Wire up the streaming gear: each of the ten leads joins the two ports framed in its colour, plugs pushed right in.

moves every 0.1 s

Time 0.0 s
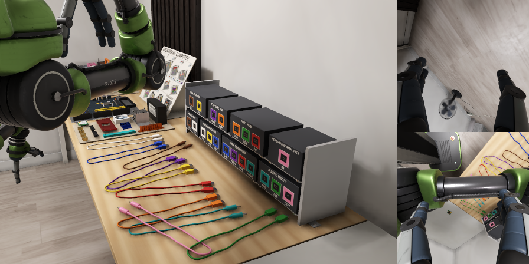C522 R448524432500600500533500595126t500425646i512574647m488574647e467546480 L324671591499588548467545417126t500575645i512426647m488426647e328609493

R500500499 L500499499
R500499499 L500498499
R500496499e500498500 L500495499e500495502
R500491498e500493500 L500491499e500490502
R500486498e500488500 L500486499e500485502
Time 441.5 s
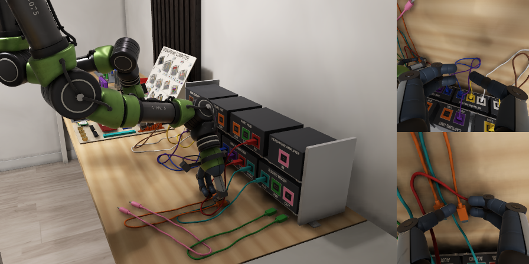C522 R514632462504600502459500591021t500480629i512517630m488518631e438548430 L463597508529595486464524590020t500519629i512482631m488482631e370551515

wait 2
R499500499t500501501i500505504
R498498499i500506504
R500498501
R502500502
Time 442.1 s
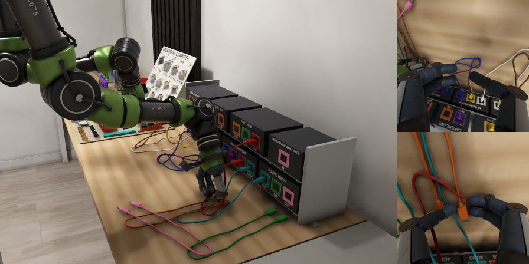C522 R514631462505600502459500591021t500481630i512519631m488518631e437548429 L464597508529595486464524590020t500519629i512482631m488482631e369551515

R503502503t500499500
R502503502
R500503501
R500503501
hold
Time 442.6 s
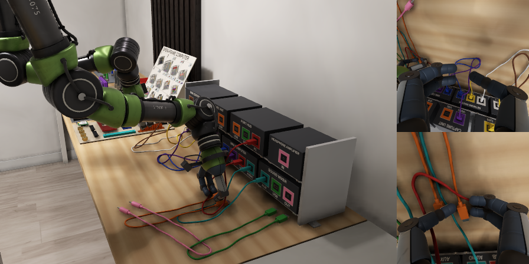C522 R515631462505600502459500591021t500480630i512519630m488518631e438547430 L463597508529595486464524590020t500519629i512482631m488482631e369551515

Rt500500499
hold
hold
hold
Rt500503501i500499503m500496500
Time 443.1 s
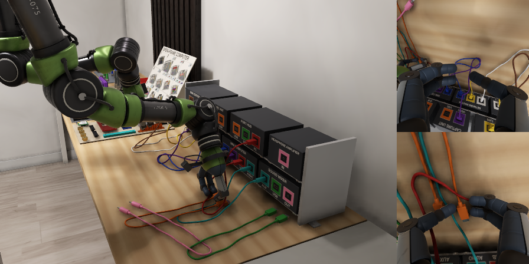C522 R515631463504600502459500591021t500480629i512519630m488518631e439547430 L463597508529595486464524590020t500519629i512482631m488482631e370551515

Rt500504501i500496501m500495500
R500501500t500504501m500495500
Rt500499500i500495501m500499500
Rt500504498i500498499m500497498
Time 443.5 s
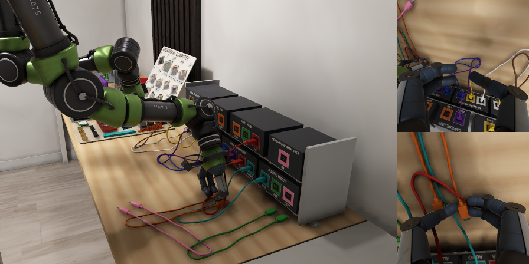C522 R515631463505600502459500591016t500483630i512516630m488515631e439547430 L463597508529595486463524590020t500519629i512482631m488482631e370551515

Rt500509495i500495498m500493496
Rt500514492i500492496m500489495
Rt500513492m500489495
Ri500493497
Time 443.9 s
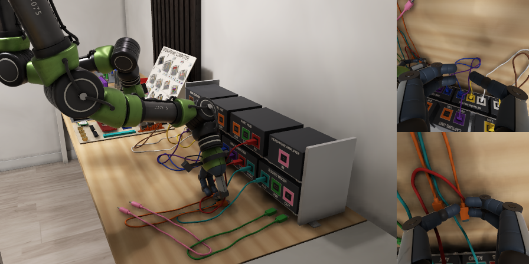C522 R515632463505600502459500591009t500487627i512512628m488515631e439547430 L463597508529595486463524590020t500519629i512482631m488482631e369551515

R498501500m500488494
Rt500509495
hold
R499502499
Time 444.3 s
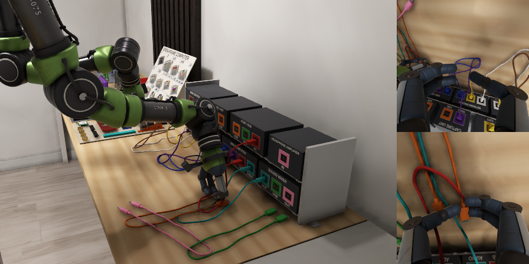C522 R515632463505600502459500591008t500488626i512511628m488515631e439547430 L463597508529595486464524590020t500519629i512482631m488482631e369551515

hold
hold
hold
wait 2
R498500499t500507496i500496498m500490495
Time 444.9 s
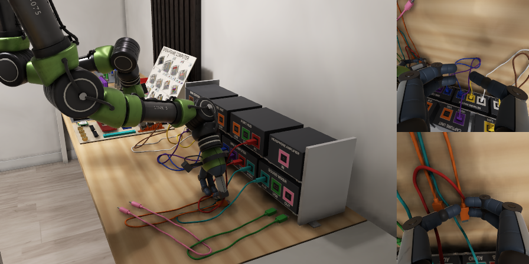C522 R515632463505600502459500591008t500488626i512511628m488515631e439547430 L463597508529595486464524590020t500519629i512482631m488482631e369551515

R498498499t500499500i500502500m500497497
R498497500t500491503i500508502m500504499
R499496500t500489503i500511502m500507500
R499495500t500489503i500510502m500508500
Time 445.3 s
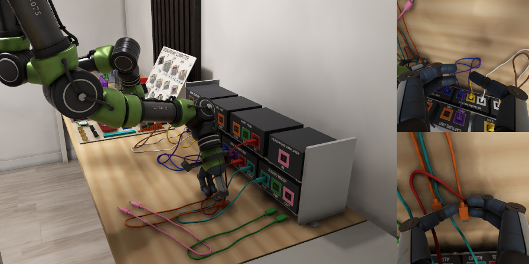C522 R515631463505600502459500591019t500481628i512517629m488518630e438548430 L464597508529595486464524590020t500519629i512482631m488482631e369551515

R500495500t500494502m500505501
R502497501i500502501
R505498502
R505501502
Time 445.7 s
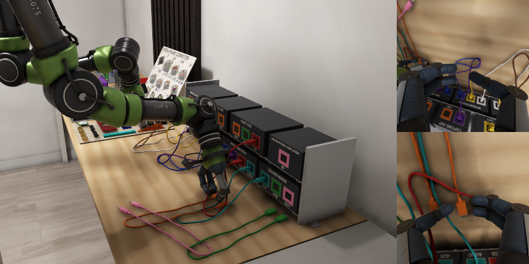C522 R516630463505600502459500591030t500476630i512523631m488523631e439547430 L463597508529595486464524590020t500519629i512482631m488482631e369551515

R503503501
R501505501t500501500
R500505500
R499505500t500501499
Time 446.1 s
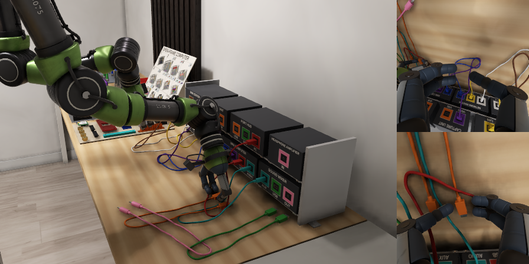C522 R516631463504600502459500591029t500476630i512522630m488523631e440547431 L463597508529595486464524590020t500519629i512482631m488482631e369551515

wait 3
Ri500501503
hold
R499502499t500502499i500500501m500498499
R498500498t500507497i500496500m500494498
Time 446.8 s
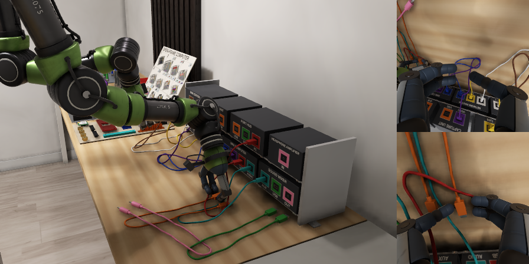C522 R516632464504600502459500591029t500477629i512522629m488523631e440547432 L463597508529595486464524590020t500519629i512482631m488482631e369551515

R497500497t500512494i500492498m500490496
R497501496t500512494i500491498m500490496
Rt500509496i500491498m500492497
R498501498t500503500i500496500m500495499
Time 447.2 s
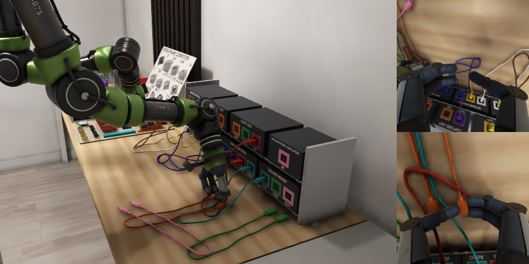C522 R516632463505600502459500591011t500487624i512515627m488516628e439547431 L464597508529595486463524590020t500519629i512482631m488482631e369551515

Rt500499504i500500502m500498501
Rt500494506i500503503m500501502
Rt500495505
Rm500500501
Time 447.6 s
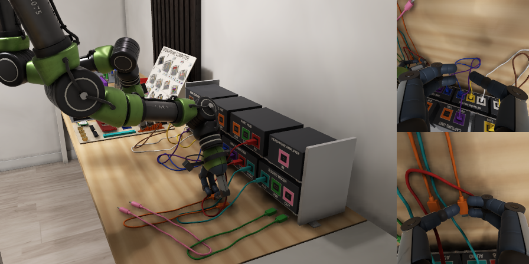C522 R516631463505600502459501591012t500486626i512515630m488516630e439547431 L463597508529595486464524590020t500519629i512482631m488482631e369551515

Ri500501501
Rt500503499i500499500m500497499
Rt500504498i500498500m500496498
hold
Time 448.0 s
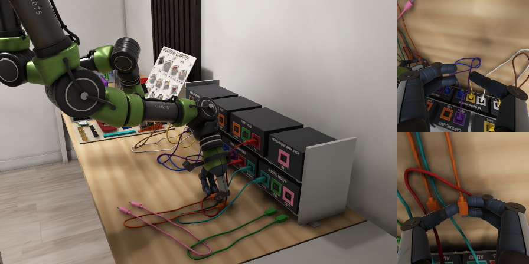C522 R516632463505600502459500591013t500485628i512515629m488515630e439547431 L463597508529595486464524590020t500519629i512482631m488482631e369551515

Rt500504498i500497500m500496498
Rt500504498
Rt500505498m500495499
Ri500496499m500495498
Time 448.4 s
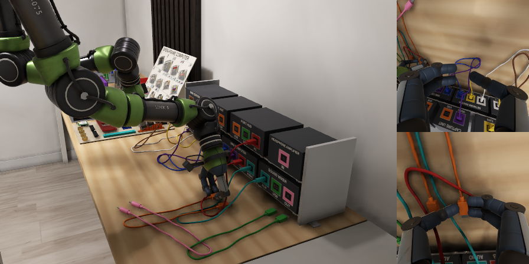C522 R516632463505600502459500591012t500486628i512515629m488515630e439547431 L463597508529595486464524590020t500519629i512482631m488482631e369551515

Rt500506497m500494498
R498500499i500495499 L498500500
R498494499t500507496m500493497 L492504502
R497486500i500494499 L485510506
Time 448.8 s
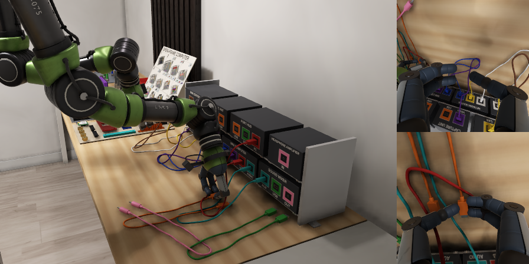C522 R516631463504600502459500591011t500486628i512514629m488514630e439547431 L463597508529595486464524590020t500519629i512482631m488482631e369551515

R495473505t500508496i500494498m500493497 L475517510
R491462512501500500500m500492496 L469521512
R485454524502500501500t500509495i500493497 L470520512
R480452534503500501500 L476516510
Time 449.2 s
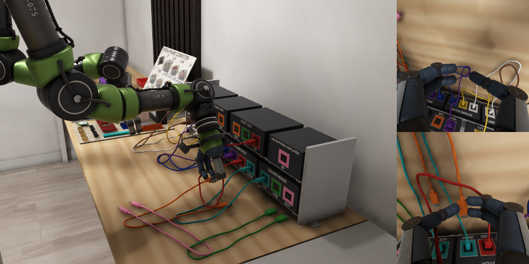C522 R512618468504600503459499591010t500486628i512514629m488514630e436548429 L453605512529595486463524590020t500519629i512482631m488482631e359551517

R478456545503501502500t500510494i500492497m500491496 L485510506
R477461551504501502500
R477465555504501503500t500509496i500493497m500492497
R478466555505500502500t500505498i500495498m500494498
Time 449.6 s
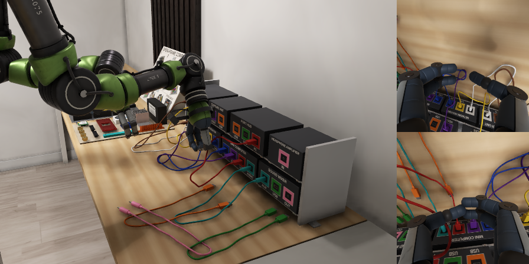C522 R505605485503600507460494591000t500496622i512506627m488505626e436547434 L451607514529595486464524590020t500519629i512482631m488482631e355550517

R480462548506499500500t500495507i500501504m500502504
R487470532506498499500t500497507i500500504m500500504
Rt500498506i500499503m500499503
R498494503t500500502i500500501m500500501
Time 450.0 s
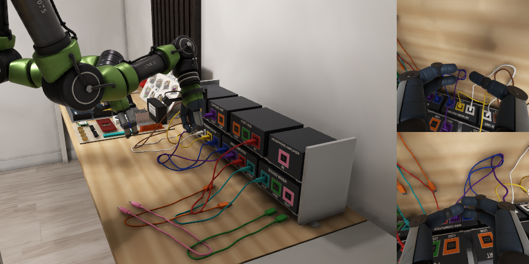C522 R500596496503599513458490590000t500493629i512506630m488506630e436546438 L450606514529595486464524590020t500519629i512482631m488482631e355550517

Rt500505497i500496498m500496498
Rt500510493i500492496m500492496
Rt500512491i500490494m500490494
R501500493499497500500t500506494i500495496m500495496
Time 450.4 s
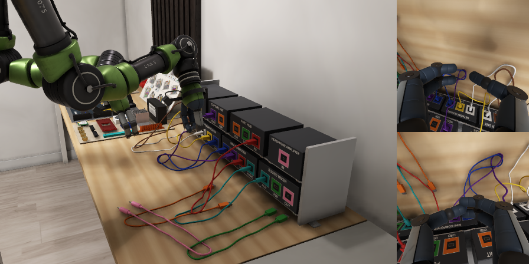C522 R501596496503599513458489590000t500498626i512503629m488502629e436546438 L451606514529595486464524590020t500519629i512482631m488482631e355550517

R504500483497493499500t500494500i500506500m500506500
R508500472495487498500t500483503i500516502m500516502
R511500464493482498500t500481503i500518502m500518502
R511500463493481498500t500486503i500513502
